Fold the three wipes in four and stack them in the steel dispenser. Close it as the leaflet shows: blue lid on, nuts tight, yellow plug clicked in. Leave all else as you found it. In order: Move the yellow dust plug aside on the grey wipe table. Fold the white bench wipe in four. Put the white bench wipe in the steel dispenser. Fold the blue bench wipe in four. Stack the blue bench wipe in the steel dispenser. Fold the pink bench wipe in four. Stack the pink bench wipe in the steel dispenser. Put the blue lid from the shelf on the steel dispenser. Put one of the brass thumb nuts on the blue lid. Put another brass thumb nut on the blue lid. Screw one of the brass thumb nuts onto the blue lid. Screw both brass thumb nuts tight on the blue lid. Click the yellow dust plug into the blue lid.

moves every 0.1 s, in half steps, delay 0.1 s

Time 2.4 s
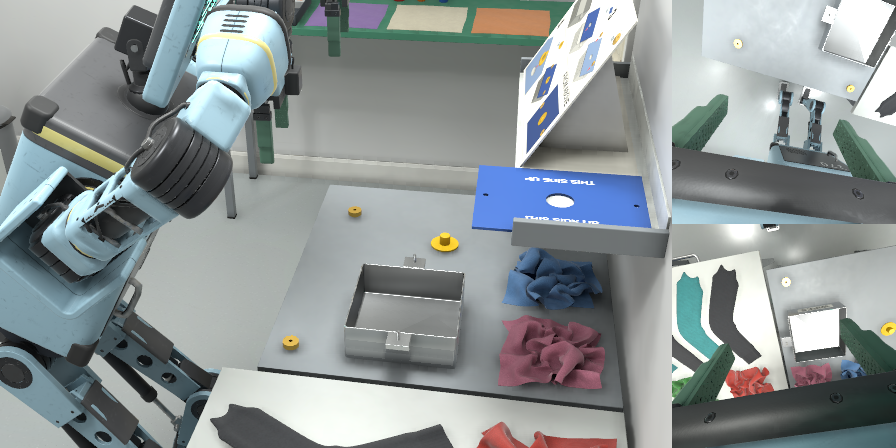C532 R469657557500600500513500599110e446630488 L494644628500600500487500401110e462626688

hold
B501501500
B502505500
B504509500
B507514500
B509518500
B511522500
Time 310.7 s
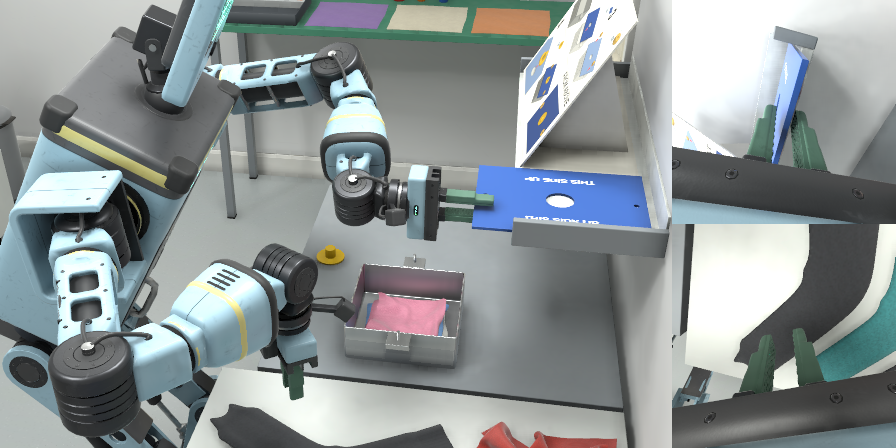C532 R474735503500600500538500408020e421679447 L553682546598500481500600500011e495661631

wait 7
L502502501
hold
hold
L502500501
L499496502
L498492501
L496486501
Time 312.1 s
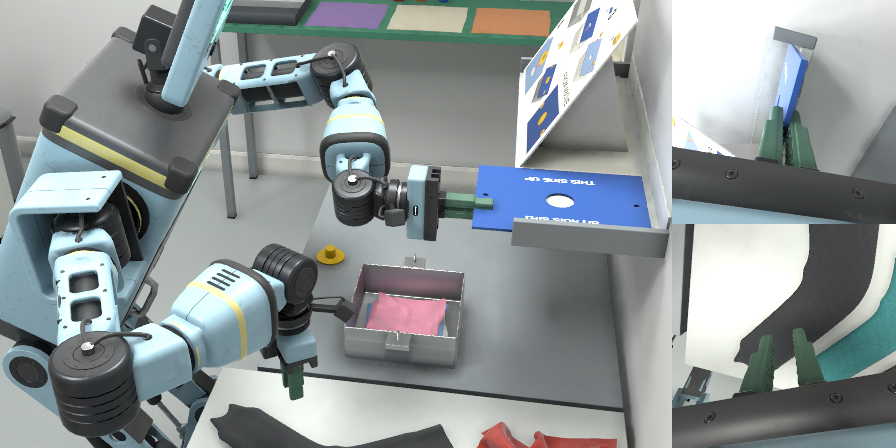C532 R474735503500600500538500407020e421679447 L553682546598500481500600500005e495661631

L492484500
L490484499
L489488501
L487490501
L489492501502500494500
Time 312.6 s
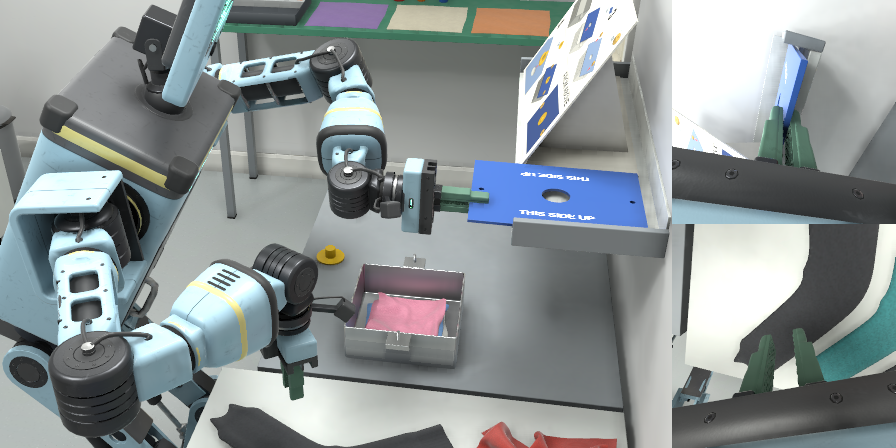C532 R474735503500600500538500408020e421679447 L550679546598501481499600500005e494659632

L492494500
hold
hold
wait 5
L499496502
hold
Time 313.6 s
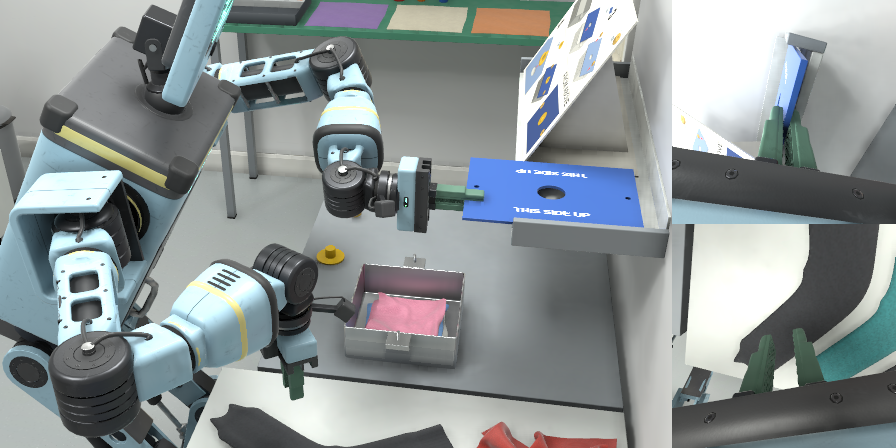C532 R474735503500600500538500408020e421679447 L549678546598500481500600500005e494659632

L500496500499500496500
hold
hold
L489488501501500498500
L479476502
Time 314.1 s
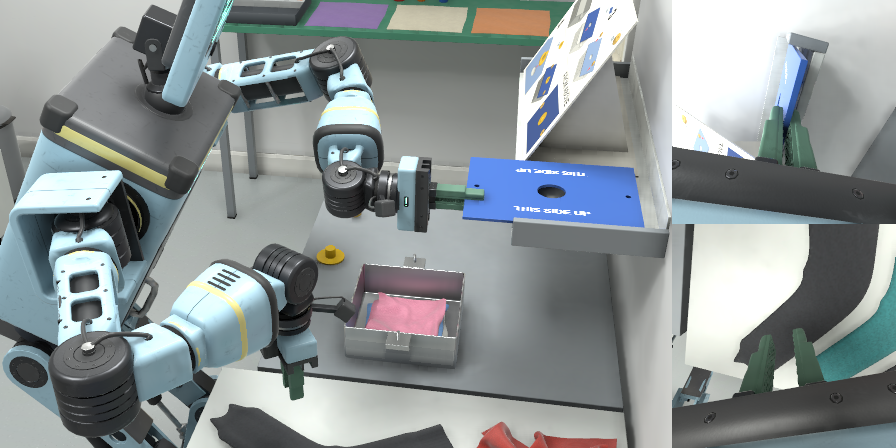C532 R474735503500600500538500408020e421679447 L548677546598500481500600500005e494658632

L468464503e492472506
Re500494500 L463460506501502498500e491466510
L463468504501512498500
L471480506501520496500
L478490510501524498500
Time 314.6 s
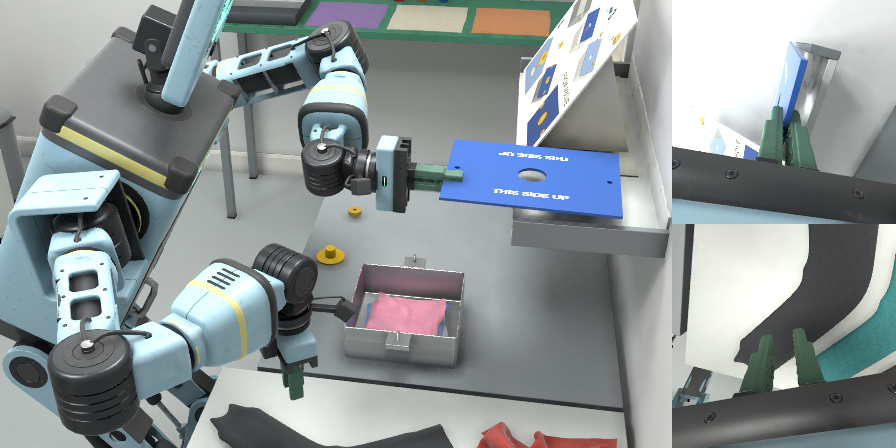C532 R474735503500600500538500407020e421678447 L540670547597500475500600500005e493652635

L482490514499524498500
L483492516499524498500
L484494520501526496500
L486496521501526496500
L486498521499524498500
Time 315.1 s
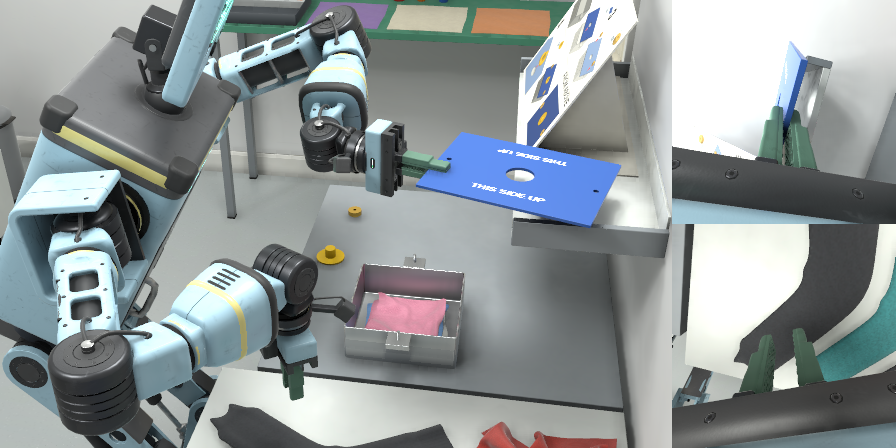C532 R474735503500600500538500407020e421678447 L535668552586500449500600501005e494651656

L482498520499524498500e496502565
L481498522499526498500e492502564
L483496524499526498500e491508562
L483496524499524498500e490512564
L482498526501524498500e488516563
